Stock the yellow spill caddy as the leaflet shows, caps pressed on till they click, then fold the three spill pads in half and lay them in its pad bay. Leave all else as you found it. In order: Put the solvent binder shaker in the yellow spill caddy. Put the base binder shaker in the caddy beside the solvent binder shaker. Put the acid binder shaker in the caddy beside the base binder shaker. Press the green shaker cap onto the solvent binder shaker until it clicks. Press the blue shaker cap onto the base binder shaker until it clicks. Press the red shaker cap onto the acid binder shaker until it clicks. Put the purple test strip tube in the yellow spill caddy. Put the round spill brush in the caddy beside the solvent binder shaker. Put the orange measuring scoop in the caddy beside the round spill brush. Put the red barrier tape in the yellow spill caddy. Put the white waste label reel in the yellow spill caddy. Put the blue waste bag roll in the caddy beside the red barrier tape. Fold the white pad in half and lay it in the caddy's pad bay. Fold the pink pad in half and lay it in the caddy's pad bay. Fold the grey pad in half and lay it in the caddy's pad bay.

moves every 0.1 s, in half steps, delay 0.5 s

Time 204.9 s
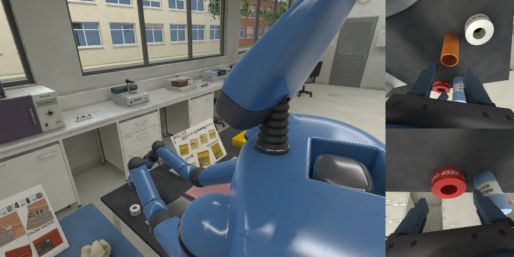C523 R420688540452585523458501409084e505652473 L428680487491592539402500479054e470645396

R492516503 L503522500
R490522504 L501526501
R490524504 L501528501
R490524504499500501500 L501528501503500500500
R490522504 L501528501
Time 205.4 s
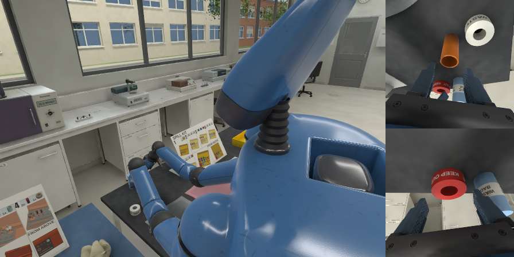C523 R419689540452585522458501409084e505652473 L428681487491592539402500478054e470646395

R490522504 L503526500500500500500
R490522504 L503522500
R490520504 L500514500
R494516503 L500506500
R496512502
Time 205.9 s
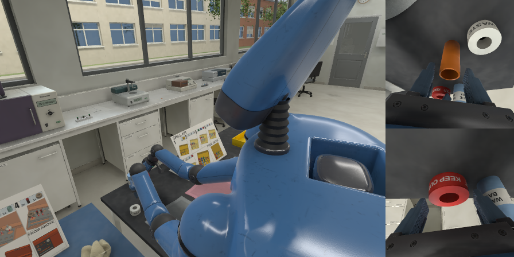C523 R416695542452585522458500409084e503649474 L428689487491591540402500478054e471648394

hold
hold
hold
R501500499499500499493 L501500499500500500493
hold
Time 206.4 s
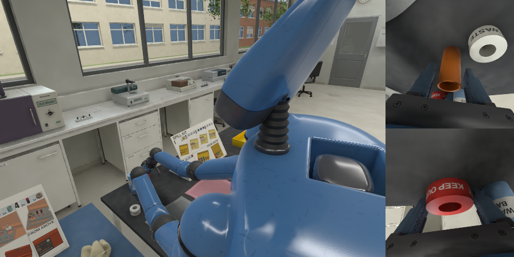C523 R414701543452585522458500409084e501644475 L428693487491591540402500479054e471649394

R500500500 L500500500
hold
R500498500501500501493
L501500499500500500493
hold
L500500500500500500493
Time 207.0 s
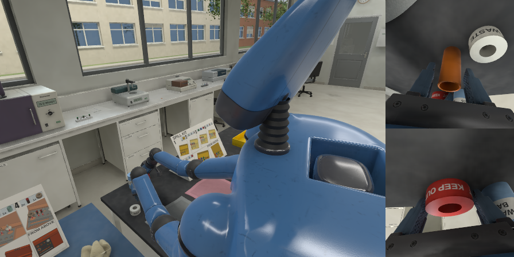C523 R414701543452585521458499409084e500643476 L429693487491591540402500479054e471649394

R500498500500500500493 L500498500
R500498500500500500504 L500498500500500500493
hold
hold
hold
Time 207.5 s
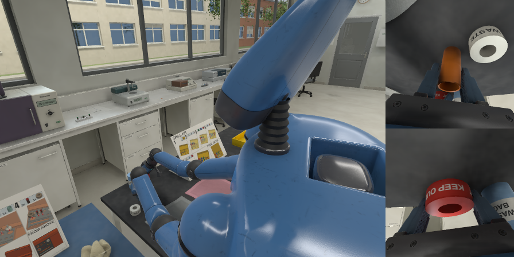C523 R414701543452585522458500409075e501643476 L429693487491591540402500479040e471649394

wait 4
R501494499 L501494499
R501484499e500484500 L501484499e501488499
R501472499e499468501 L501472499e501472499
R500460500e499458501 L500462500e500462500
R501454499e500462500 L501456499e500462500
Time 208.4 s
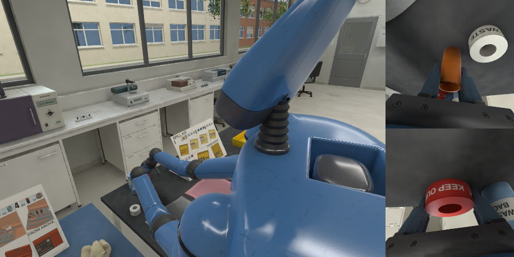C523 R414701543452585522458500409075e501643476 L428693488491591540402500479033e471648394

R501446499e501464499 L501448499e500460500
R501450499e501460499 L500450500e500460500
R500456500e500458500 L500456500e500460500
R500460500e500460500 L500460500e500462500
R501462499e500462500 L500462500e501464499
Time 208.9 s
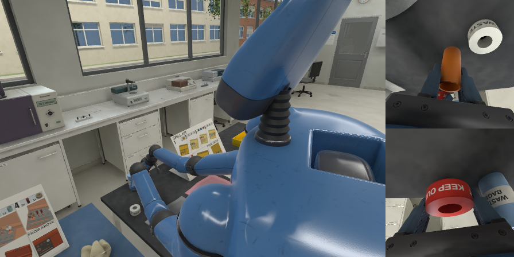C523 R414694543452585522458500409075e501638476 L428686488491591540402500479033e471643394

R501460499e500462500 L501462499e501462499
R501460499e500458500 L501462499e501462499
R501458499e500458500 L500458500e500460500
R501460499e500458500 L500460500e500460500
R500458500e500458500 L501460499e500460500
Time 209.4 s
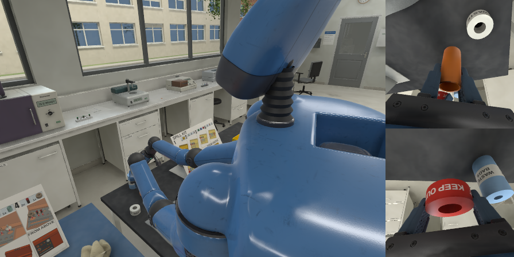C523 R414682543452585522458500409075e501627476 L428674488491591540402500478033e471632394

R500456500e500458500 L501458499e501462499
R500456500e500458500 L500456500e500460500
R501458499e500460500 L500458500e500460500
R501460499e500460500 L501460499e500462500
R501458499e500460500 L501460499e501462499
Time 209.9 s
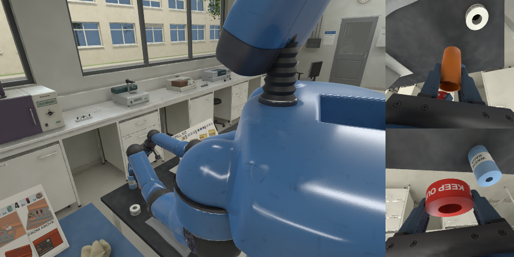C523 R414671543452585522458500409075e501616476 L428663488491591540402500478033e471620394

R501458499e500458500 L500458500e500460500
R501458499e500458500 L500458500e500460500
R501460499e500458500 L499460499e500462500
R500462500e499458501 L501462499e501462499
R500468500e499458501 L501468499e501464499
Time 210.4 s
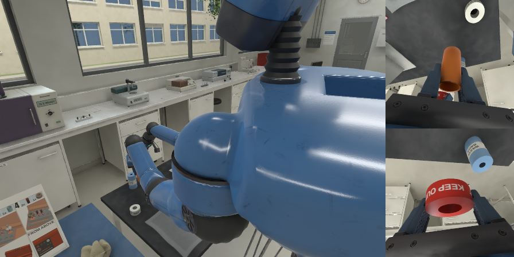C523 R414659543452585522458500409075e501605476 L429652487491591540402500479033e471609394

R500476500e499466501 L501478499e501470499
R501486499e500482500 L500490500e501486499
L500496500
R500498500
hold
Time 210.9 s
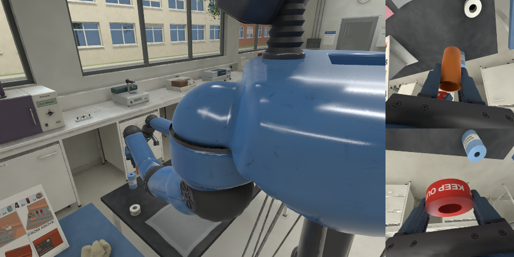C523 R414649543452585522458500409075e501593476 L429641487491591540402500479033e471598394

hold
R503498497 L501498496
R512500484 L502500477501496501500
R526502467 L505504455500490500500
R540504450500502500500 L508510430500486500500
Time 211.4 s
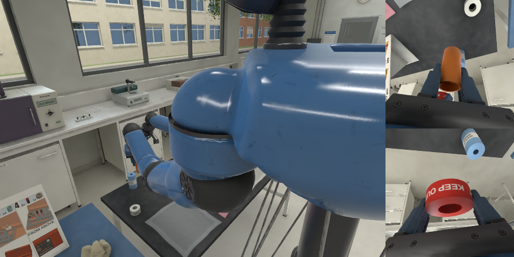C523 R414647543452585522458500409075e501589476 L428639487491591540402500479033e471594394

R550504437 L511512413500484500500
R556506429500502500500 L512514404500480500500
R559508429 L512514401500480500500
R558510431500502500500 L511516402500480500500
R556510429 L511516402499480499500
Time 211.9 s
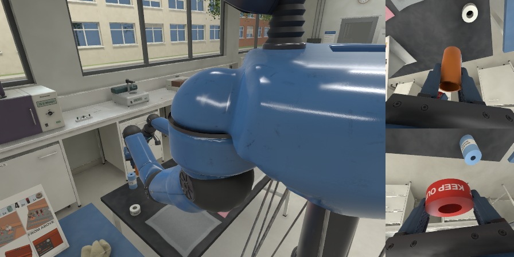C523 R418647538452585522458500409075e504597472 L429640481489591540404500474033e473600390

R556512429 L511516402499480499500
R558512431499502499500 L509516401500480500500
R558510431 L509516401500480500500
R556508429500502500500 L511514402499478499500
R556510429 L510516399497478500500
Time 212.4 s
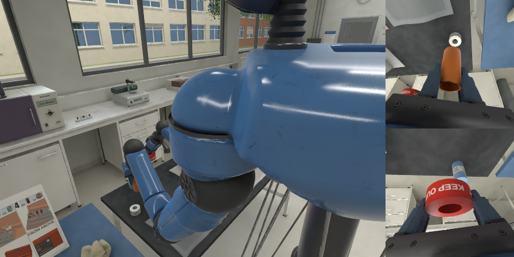C523 R433650519452585523456500410075e518619457 L432644454482591538410500457033e480620371

R556510432 L511516402499480501500
R556510432500502500500 L511516402500480500500
R556510429 L511516402500480500500
R556510429 L511516402499480499500
R556510429499502499500 L511514402499480499500
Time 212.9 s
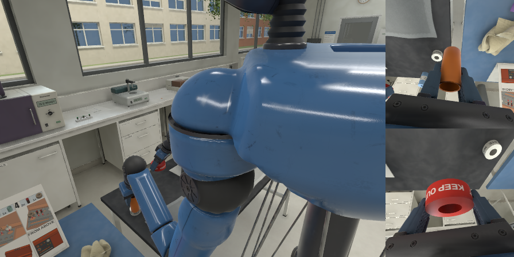C523 R449653500453585524455500411075e534631441 L435648427475591533420501440033e490631352

R556510429 L511514402499480501500
R556510432 L511516402499480501500
R556510432500502500500 L511516402500480500500
R556510432 L509514404500480500500
R545508444 L510512421499482501500
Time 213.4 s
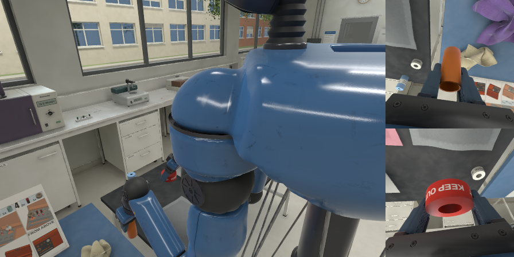C523 R465655481453585525454500411075e552636426 L437652400470591528433501426033e502636333

R533506460 L507508443497488500500
R517504480 L504504470499494499500
R504502496
R499500501
hold
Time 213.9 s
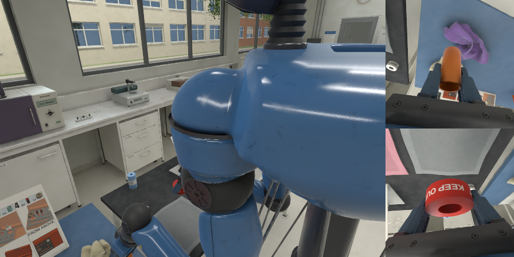C523 R481658462454585525452500412075e573635414 L440657373465591522448501414033e519636318

L500500500
hold
L501500499
R500498497 L501500499
hold
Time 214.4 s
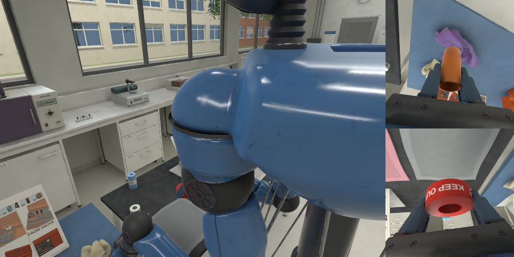C523 R484659458454585525452500412075e580634412 L441658368464591520452500412033e524634316

R500500500
hold
hold
B499498498
B496492491
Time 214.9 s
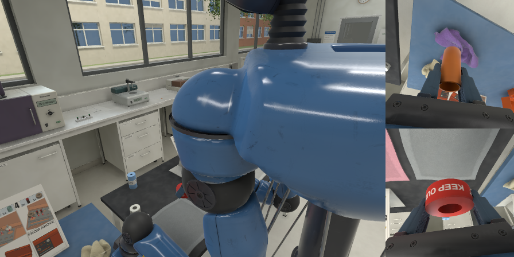C523 R484659457454585525452500412075e580634412 L441658367464591520452500412033e524634316

B491484481
B486475471
B482469464
B479465460
B478464458
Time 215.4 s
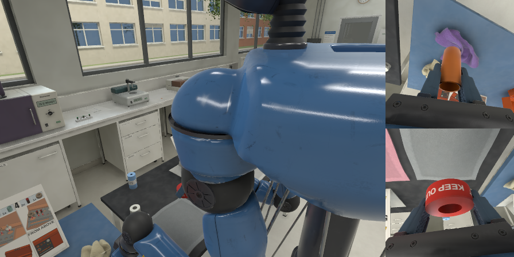C523 R484659458454585525452500412075e581634412 L441658368465591520451500413033e524634316

B479466459
B482470464
B486476471
B491484480
B496493490
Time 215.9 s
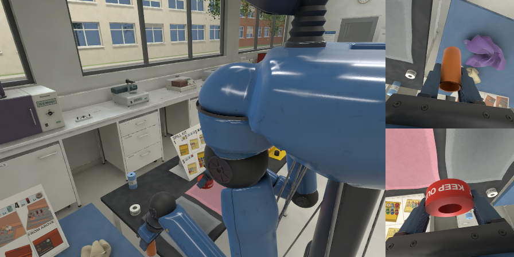C523 R513659475457585531441500419075e600634416 L459658391467591524441500419033e533634327

B499498498
B500497501
B500493500
B500490500
B499486500
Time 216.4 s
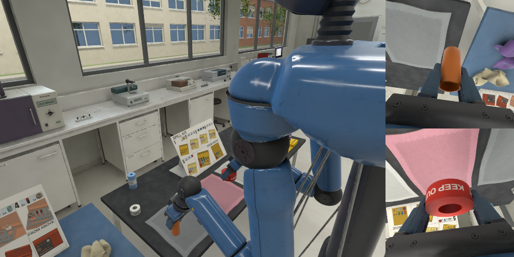C523 R540659486461585535432499426075e621633418 L477657409470591528432500427033e544634339

B499483500
B499480500
B499478500
B498475500
B498473500
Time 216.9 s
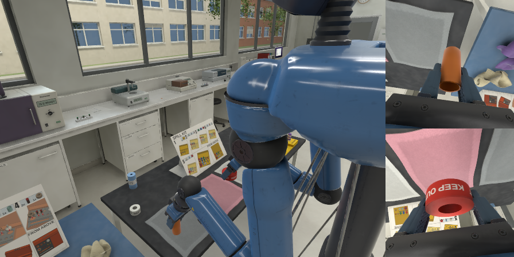C523 R541659488461585536432500426075e624634420 L478658411471591528432501427033e546634341

B498470500
B499467500
B499464501
B498462501
B497459500
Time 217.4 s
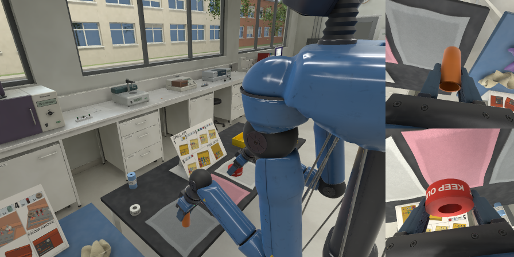C523 R550659497461585536432500426075e632634428 L487658420470591528432500427033e554634349

B498457500
B498455500
B498454500
B497452500
B497450501
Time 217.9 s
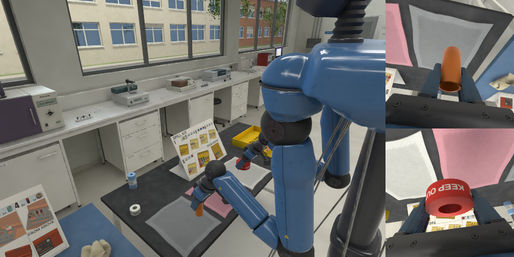C523 R564659511461585535432500426075e645634441 L501658434470591528432500426033e568634362

B497448501
B498447500
B498446500
B497445500
B497444501
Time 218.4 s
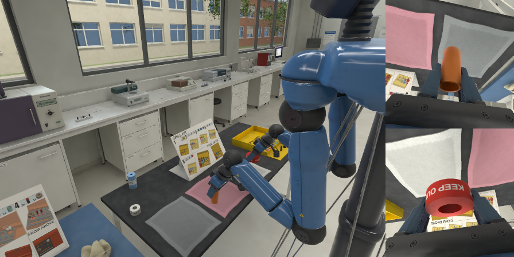C523 R582659529461585536432500426075e663634459 L519658452470591528432500426033e586634380

B497444501
B497443500
B497442500
B497442500
B497442501
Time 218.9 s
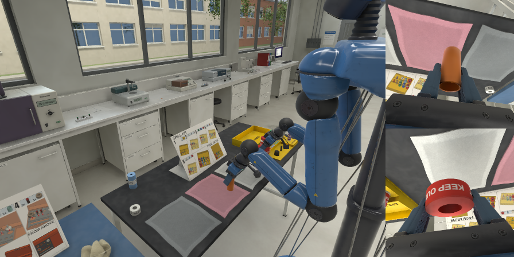C523 R603659550461585535433500426075e684634480 L541658473470591528432500426033e607634401

B497442500
B497442500
B497443500
B497444501
B497445501
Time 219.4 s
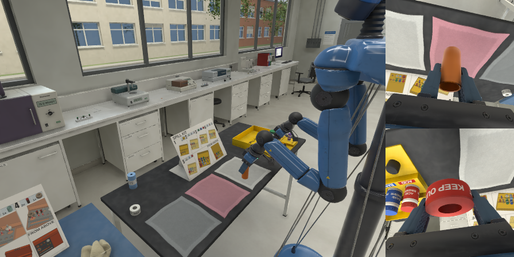C523 R626659573461585535433500426075e707634503 L563658495470591528432500426033e630634423

B497446500
B497447500
B497448500
B498450501
B498451501
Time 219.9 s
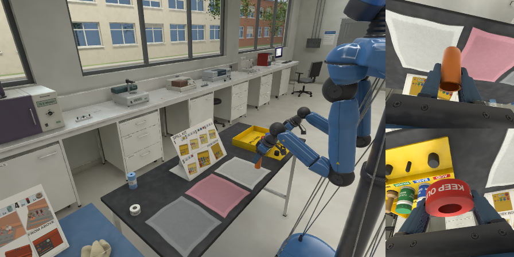C523 R649659595461585535433500426075e729634526 L586658518470591528433500426033e652634446

B498453500
B497455500
B498457500
B498459500
B498461500
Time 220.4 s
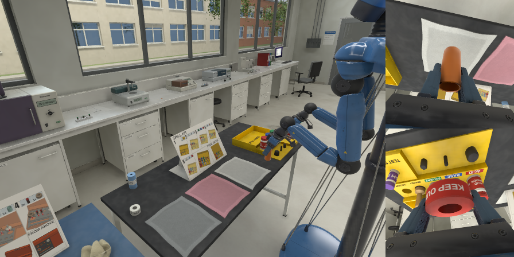C523 R669659616461585535433500426075e750634546 L606658538470591528433500426033e673634466

B498464501
B498466501
B498469500
B498472500
B499475500
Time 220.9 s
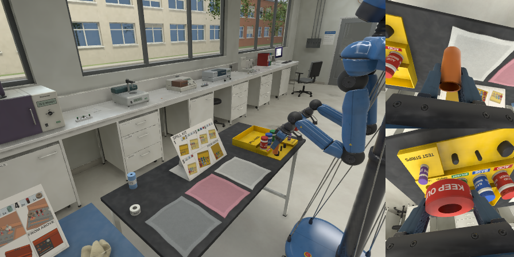C523 R686659633461585535433500426075e768634564 L623658555470591528433500426033e691634484

B499478500
B499480500
B499483500
B500486500
B500490500
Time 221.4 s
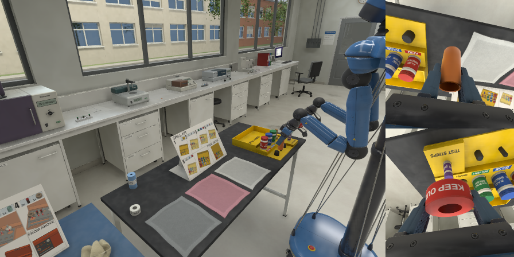C523 R698659645461585535433500426075e781634577 L636658567470591527433500426033e704634497

B499493500
B499496500
hold
hold
hold
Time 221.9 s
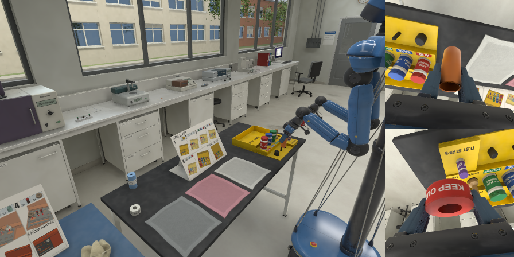C523 R705659652461585535433500426075e788634584 L643658574470591527433500426033e711634504

hold
hold
hold
R507498508 L508500514
R513498517500502500500 L516500532500502500500
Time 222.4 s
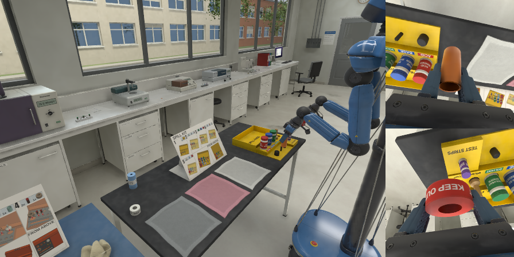C523 R706659653461585535433500426075e789634586 L644658575470591528433500426033e713634506

R521500528 L525500552500504500500
R527502537500504500500 L532500565500504500500
R528500539 L535500571500504500500
R530500540500504500500 L537500572501506498500
R530500540 L535500571501506498500
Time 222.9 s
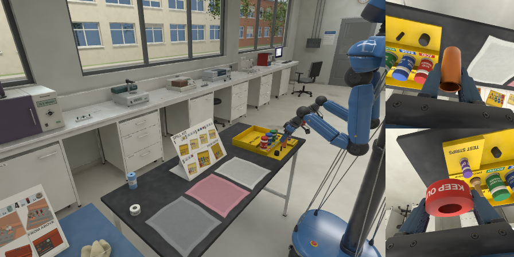C523 R707659654461585535433500426075e789634586 L645658577470591528433500426033e712635506

R529500538503504499500 L535500571500504500500
R529500538503504499500 L536500570500504500500
R529500538500504500500 L536500570500504500500
R523500532 L535500571501506498500
R515500522500502500500 L535500571
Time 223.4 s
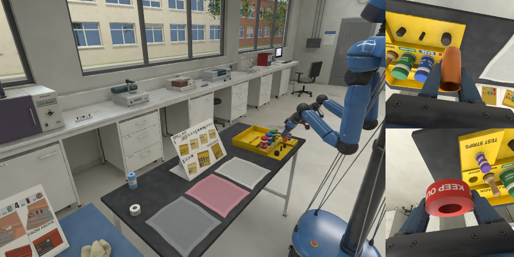C523 R714659664462585536431499428075e784634584 L654658596471591529430500429033e703636512

R509498512 L533498570500504500500
R503498502 L534498569500506500500
L536500570
L536500570502504501500
L534500569502506501500
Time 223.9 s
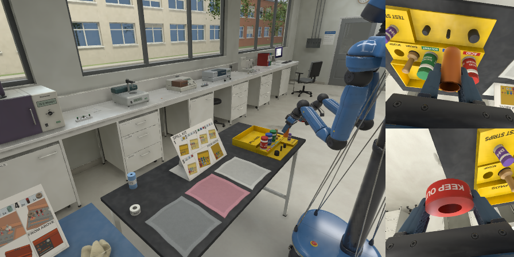C523 R721660674463585538429500430075e779635585 L663658615472591530427500432033e698636525

L533500570
L525502572501504498500
L515506574
L507508576
L500510576
